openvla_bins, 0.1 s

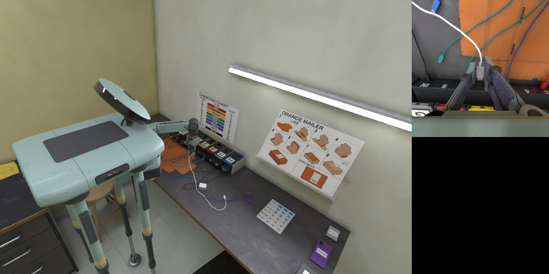R -102 121 1556, -7 84 53, -76 -40 52, 15. Base. Camera 1808, 8 -83 -55

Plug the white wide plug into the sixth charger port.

126 135 139 128 130 129 0 128 128 128
